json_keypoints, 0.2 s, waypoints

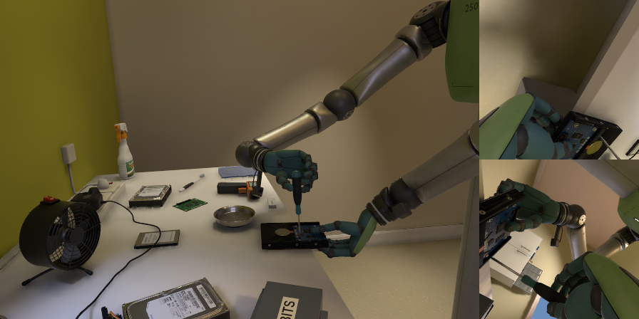R 581 -15 140, 29 95 -10, -96 30 2, 13, tips 14 30 126, 21 58 124, 4 58 124, -12 66 122, -27 70 109. L 527 -25 4, 84 -54 -6, -5 -18 98, 10, tips 16 -31 126, 22 -57 124, 5 -55 121, -11 -52 120, -28 -62 109. Camera 878 607 373, -25 -94 -24, -96 27 -4
{"right": {"points": [546.1, -129.6, 152.1, 596.8, -20.3, 139.9, 565.6, -10.6, 140.6], "thumb": [14.1, 30.4, 125.7], "index": [21.4, 58.3, 124.5], "middle": [3.6, 58.1, 123.6], "ring": [-12.3, 65.7, 121.5], "little": [-27.1, 69.6, 109.4]}, "left": {"points": [426.2, 39.6, 11.1, 526.4, -27.6, 18.8, 527.8, -22.3, -10.7], "thumb": [16.2, -30.9, 125.9], "index": [22.1, -57.4, 124.5], "middle": [4.6, -54.5, 121.1], "ring": [-11.1, -51.9, 120.4], "little": [-27.6, -62.0, 109.0]}}

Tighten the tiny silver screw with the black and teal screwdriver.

{"right": {"points": [546.1, -129.6, 150.2, 590.7, -18.4, 138.0, 571.6, -12.5, 138.5], "thumb": [15.7, 58.7, 115.6], "index": [20.6, 44.9, 118.9], "middle": [4.9, 46.2, 118.1], "ring": [-12.3, 65.3, 122.3], "little": [-27.0, 69.7, 109.4]}, "left": {"points": [425.4, 39.9, 10.5, 526.3, -25.8, 12.8, 527.0, -22.3, -6.9], "thumb": [17.0, -55.1, 117.9], "index": [21.9, -52.6, 122.9], "middle": [4.2, -47.4, 117.7], "ring": [-12.6, -50.9, 119.0], "little": [-27.3, -62.6, 108.9]}}
